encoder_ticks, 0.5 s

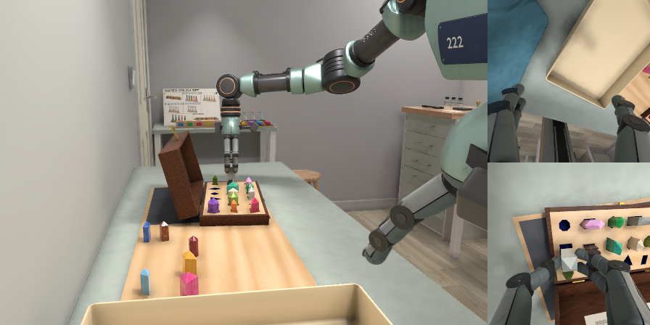R joints 8 61 65 68 -87 -106, 407 -626 86, 2 14 -99, 12 98 15, 17, tips 0 -17 146, 12 17 146, -12 18 146. L joints 0 47 130 68 -107 156, 364 280 189, 0 -26 -97, 50 -84 22, 126, tips 0 75 145, 12 -74 147, -12 -74 147. Torso joints 763. Base. Camera 566 505 348, -17 -96 -21, -99 17 0
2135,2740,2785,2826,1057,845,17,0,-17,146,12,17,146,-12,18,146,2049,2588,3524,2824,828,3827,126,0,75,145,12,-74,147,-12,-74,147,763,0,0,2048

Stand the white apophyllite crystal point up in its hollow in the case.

2135,2732,2781,2813,1062,843,3,0,-8,142,12,9,144,-12,12,144,2048,2588,3524,2824,829,3827,126,0,75,145,12,-74,147,-12,-74,147,763,0,0,2048
